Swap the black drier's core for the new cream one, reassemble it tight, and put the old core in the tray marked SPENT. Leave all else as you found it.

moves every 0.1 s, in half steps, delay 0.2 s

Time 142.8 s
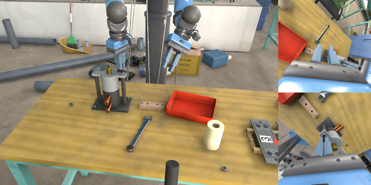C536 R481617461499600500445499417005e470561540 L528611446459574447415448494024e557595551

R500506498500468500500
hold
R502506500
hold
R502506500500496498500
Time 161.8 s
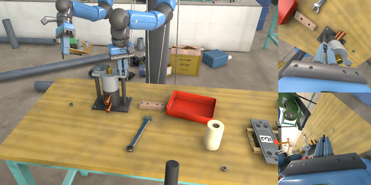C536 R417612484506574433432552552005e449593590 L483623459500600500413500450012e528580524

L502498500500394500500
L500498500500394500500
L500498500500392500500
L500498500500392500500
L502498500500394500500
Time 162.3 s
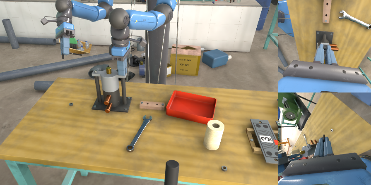C536 R417612484506574433432552552005e449593590 L483623459500600500507500400012e528580524

L502498500500394500500
L502498500500392500500
L500498500500392500500
L500498500500394500500
L500498500500394500500
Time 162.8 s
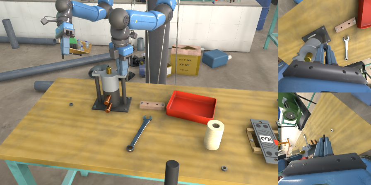C536 R417612484506574433432552552005e449593590 L483623459500600500589500454012e528580523

L500498500500392500500
L500498500500392500500
L500498500500394502500
L500498500500394502500
L500498500500392500500
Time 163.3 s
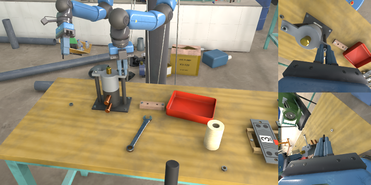C536 R417612484506574433432552552005e449593590 L483623459500600500591500542012e528580523

L500498500500392500500
L500498500500394500500
L500498500500394500500
L500498500500392500500
L500498500500396500510
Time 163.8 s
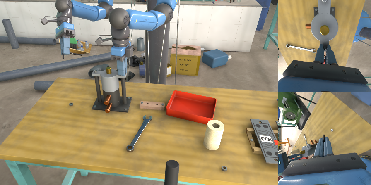C536 R417612484506574433432552552005e449593590 L483623459500600500503500600012e528580523

L500498500500420500508
L500498500500448500500
L500498500500474500500
hold
hold
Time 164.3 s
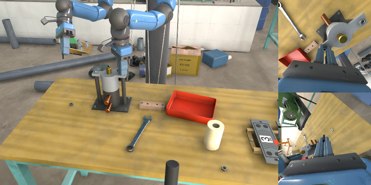C536 R417612484506574433432552552005e449593590 L483623459500600500442500582020e528580523

L500500502500500500500
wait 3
L502500500500518500500
L502500500500542500500
L502500500500570500500
L500498500500594500500
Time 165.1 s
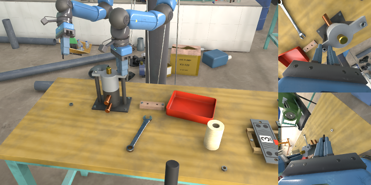C536 R417612484506574433432552552005e449593590 L483623459500600500450500587020e528580523

L500498500500604500500
L500500500500606500500
L500500500500606500500
L500500500500608500500
L500498500500608500500
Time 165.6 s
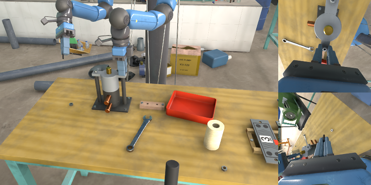C536 R417612484506574433432552552005e449593590 L483623459500600500546500589020e528580523

L500498502500606500500
L500500502500606500500
L500500500500608500500
L500500500500608500500
L502498500500608500500
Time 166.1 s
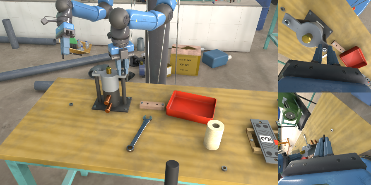C536 R417612484506574433432552552005e449593590 L483623459500600500600500507020e528580523

L502500502500606500500
L500500500500606500500
L500500500500608500500
L500498500500608500500
L500498500500606500500
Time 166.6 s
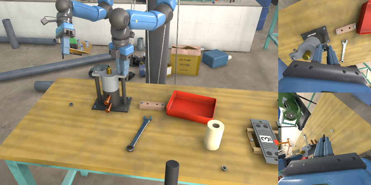C536 R417612484506574433432552552005e449593590 L483623459500600500566500425020e528580523

L500498500500606500500
L500500502500606500500
L500500502500608500500
L500500500500608500500
L500500500500606500500
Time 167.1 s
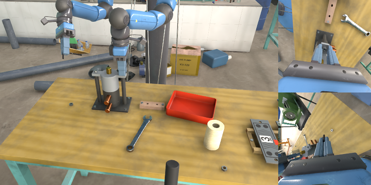C536 R417612484506574433432552552005e449593590 L483623459500600500471500404020e528580523

L500500500500606500500
L500498500500608500500
L500498500500608502500
L502500500500602502480
L502500502498580500500
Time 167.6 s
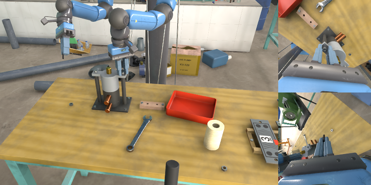C536 R417612484506574433432552552005e449593590 L483623459500600500403500474020e528580523

L500498502498550500500
L500498500500508500500
L500500500500470500500
L500500500500432500500
L500500500500404500500
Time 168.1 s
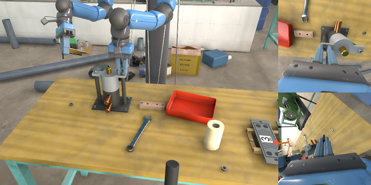C536 R417612484506574433432552552005e449593590 L483623459500600500402500518012e528580524

L502500500500394500500
L502500500500394500500
L502500500500394500500
L502500500500392500500
L502500500500392500500
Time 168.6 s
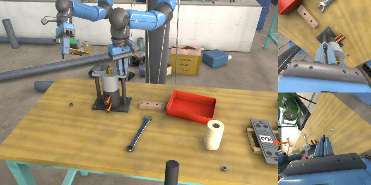C536 R417612484506574433432552552005e449593590 L483623459500600500432500427012e528580524

L502500500500394500500
L502500500500394500500
L502500500500392500500
L502500500500392500500
L502500500500394500500
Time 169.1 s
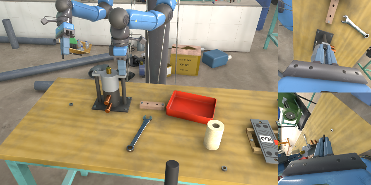C536 R417612484506574433432552552005e449593590 L483623459500600500517500401012e528580523

L502500500500394500500
L502500500500392500500
L502500500500392500500
L502500500500392500500
L502500500500394500500
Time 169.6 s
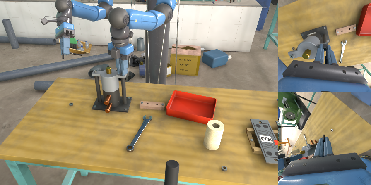C536 R417612484506574433432552552005e449593590 L483623459500600500596500472012e528580523

L502500500500394500500
L502500500500392500500
L502500500500392500500
L500500500500394500500
L500500500500394500500
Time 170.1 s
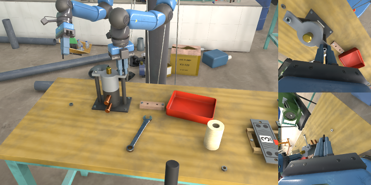C536 R417612484506574433432552552005e449593590 L483623459500600500574500567012e528580523

L500500500500392500500
L500498500500392500500
L500498500500394500500
L500498500500398500510
L500500500500420500508
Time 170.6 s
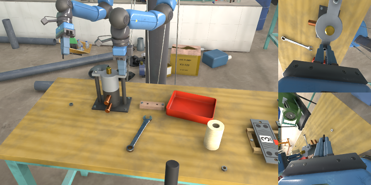C536 R417612484506574433432552552005e449593590 L483623459500600500492500600012e528580523

L500500500500448500500
L500498500500474500500
L500498500500492500500
hold
hold
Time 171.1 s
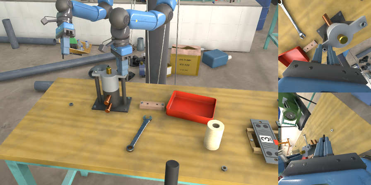C536 R417612484506574433432552552005e449593590 L483623459500600500442500582020e528580523

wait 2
L500500500500518500500
L500500500500540500500
L502500500500568500500
L502500502500594500500
L500500502500604500500
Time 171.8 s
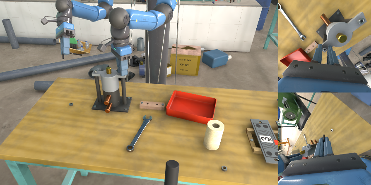C536 R417612484506574433432552552005e449593590 L483623459500600500469500595020e528580523

L500498500500606500500
L500498500500608500500
L500500500500608500500
L500500500500606500500
L500500500500606500500
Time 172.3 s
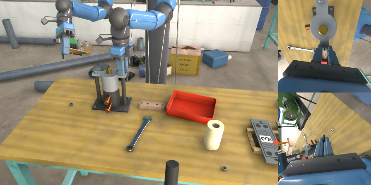C536 R417612484506574433432552552005e449593590 L483623459500600500556500583020e528580523

L500500500500608500500
L500500502500608500500
L500498502500606500500
L500498500500606500500
L500498500500608500500
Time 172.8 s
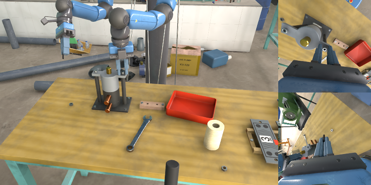C536 R417612484506574433432552552005e449593590 L483623459500600500600500497020e528580523

L502500500500608500500
L502500500500608500500
L500500500500606500500
L500498500500606500500
L500498502500608500500
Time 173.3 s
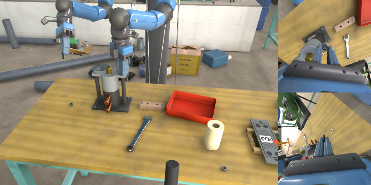C536 R417612484506574433432552552005e449593590 L483623459500600500541500409020e528580523

L500500502500608500500
L500500500500606500500
L500500500500606500500
L500500500500606500500
L500500500500608500500
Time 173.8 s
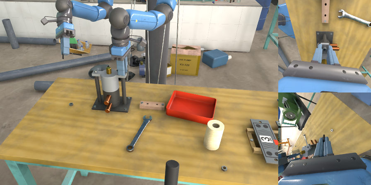C536 R417612484506574433432552552005e449593590 L483623459500600500444500417020e528580523

L500498500500608500500
L500498502500606500500
L500500502500602500480
L502500500500580500500
L502500500500550500500
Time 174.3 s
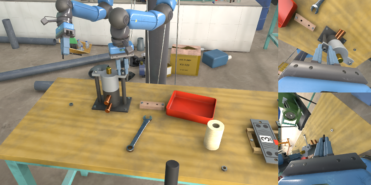C536 R417612484506574433432552552005e449593590 L483623459500600500400500493020e528580523

L500500500500508502500
L502500500500470500500
L502500500500434500500
L502500500500406500500
L502500500500394500500
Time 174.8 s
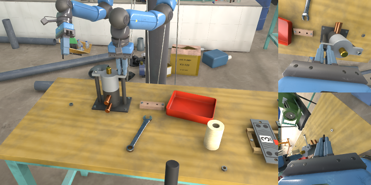C536 R417612484506574433432552552005e449593590 L483623459500600500400500507012e528580523

L500498500500392500500
L500498500500392500500
L500498500500394500500
L500498500500394500500
L500498500500392500500
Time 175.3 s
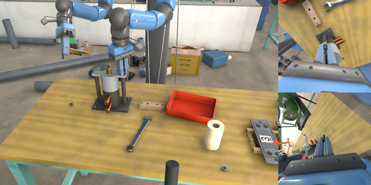C536 R417612484506574433432552552005e449593590 L483623459500600500440500420012e528580523

L500498500500392500500
L500498500500394500500
L500498500500394500500
L500498500500392500500
L500498500500394500500
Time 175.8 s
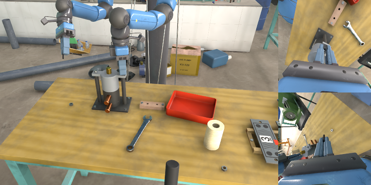C536 R417612484506574433432552552005e449593590 L483623459500600500546500411012e528580523

L500498500500394500500
L502498500500392500500
L502498500500392500500
L502498500500392500500
L500498500500394500500
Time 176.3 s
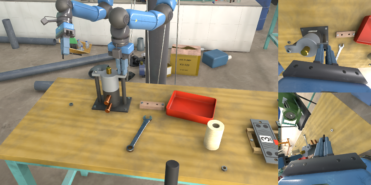C536 R417612484506574433432552552005e449593590 L483623459500600500598500482012e528580523

L500498500500394502500
L502498500500392502500
L502498500500392500500
L502498500500394500500
L502498500500394500500
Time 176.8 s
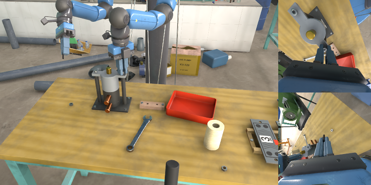C536 R417612484506574433432552552005e449593590 L483623459500600500567500574012e528580523

L502498500500392500500
L502498500500392500500
L502498500500398500510
L502498500500420500508
L502498500500446500500
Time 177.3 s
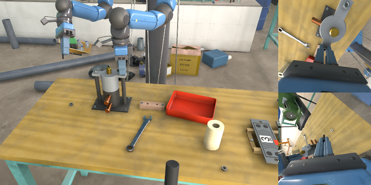C536 R417612484506574433432552552005e449593590 L483623459500600500473500596012e528580523

L502500500500474500500
L500500500500492500500
hold
hold
L500500502
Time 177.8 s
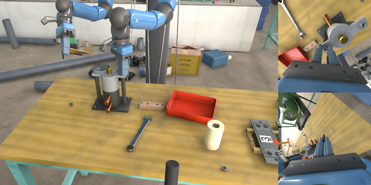C536 R417612484506574433432552552005e449593590 L483622459500600500442500581020e528580523

hold
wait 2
L500498500500518500500
L500498500500540500500
L500500500500570500500
L500500500500594498500
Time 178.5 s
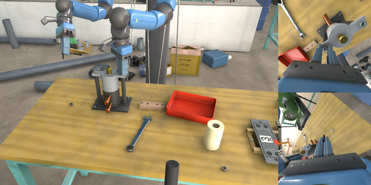C536 R417612484506574433432552552005e449593590 L483622459500600500454500589020e528580523

L500500500500604500500
L500500502500608500500
L502500502500608500500
L500500500500606500500
L500500500500606500500
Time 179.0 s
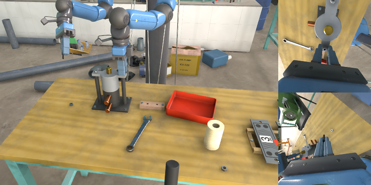C536 R417612484506574433432552552005e449593590 L483623459500600500538500593020e528580523

L500500500500608500500
L500500500500608500500
L500500500500606500500
L500498502500606500500
L500498502500608500500
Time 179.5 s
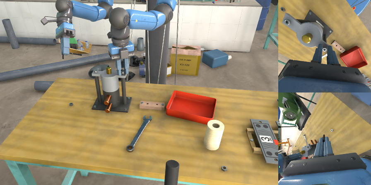C536 R417612484506574433432552552005e449593590 L483623459500600500599500517020e528580523

L500500500500608500500
L500500500500606500500
L500500500500606500500
L502500500500608500500
L502500500500608500500
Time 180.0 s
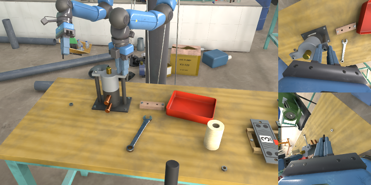C536 R417612484506574433432552552005e449593590 L483623459500600500566500425020e528580523

L500500502500606500500
L500500502500606500500
L500500500498606500500
L500500500498608500500
L500500500500608500500
